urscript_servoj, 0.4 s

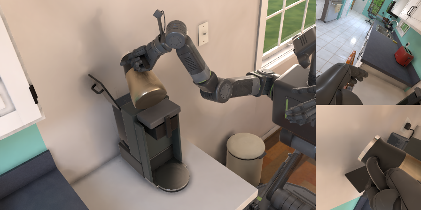R joints 113 0 12 50 -54 -104 143, 626 -425 594, 88 -43 -17, -40 -52 -76, 0, tips 34 81 87, 20 65 127, 4 40 65, -11 38 62, -19 21 74. L joints 120 39 -39 135 85 -103 146, 323 61 499, 35 -83 -43, -90 -42 8, 96, tips 15 12 123, 21 -106 124, 4 -106 125, -13 -107 122, -28 -104 102. Torso joints 210. Camera 1113 455 1115, -46 -66 -59, -77 63 -10
servoj([1.9807, 0.0039, 0.2113, 0.8735, -0.9460, -1.8091, 2.4901]) # right
rq_move(255) # right
set_thumb([0.034, 0.081, 0.087]) # right
set_index([0.020, 0.065, 0.127]) # right
set_middle([0.004, 0.040, 0.065]) # right
set_ring([-0.011, 0.038, 0.062]) # right
set_little([-0.019, 0.021, 0.074]) # right
servoj([2.0912, 0.6862, -0.6731, 2.3519, 1.4835, -1.7891, 2.5520]) # left
rq_move(0) # left
set_thumb([0.015, 0.012, 0.123]) # left
set_index([0.021, -0.106, 0.124]) # left
set_middle([0.004, -0.106, 0.125]) # left
set_ring([-0.013, -0.107, 0.122]) # left
set_little([-0.028, -0.104, 0.102]) # left
set_torso([0.210])

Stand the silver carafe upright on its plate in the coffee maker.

servoj([1.8765, -0.0341, 0.0573, 1.0645, -1.0259, -1.8202, 2.2674]) # right
set_thumb([0.031, 0.082, 0.083]) # right
set_index([0.022, 0.064, 0.127]) # right
set_middle([0.004, 0.042, 0.062]) # right
set_ring([-0.011, 0.039, 0.053]) # right
set_little([-0.018, 0.021, 0.074]) # right
servoj([2.0902, 0.6875, -0.6723, 2.3531, 1.4838, -1.7886, 2.5521]) # left
